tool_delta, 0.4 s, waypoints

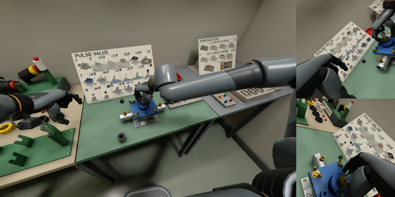R -24 399 383, 2 100 5, -75 -2 66, 42, tips 17 18 124, 26 76 125, 6 76 125, -13 40 66. L -290 314 250, 3 98 19, -10 20 -98, 46, tips 17 -4 124, 27 -89 125, 6 -44 75, -13 -40 66. Base. Head -8 45. Camera 534, 0 71 71, 100 0 0

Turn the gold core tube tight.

R497502500499500433501t500500500i500500500m500500500r500500500 L499500501500500500501t500500500i500500500m500500500r500500500 B500500500 E500500
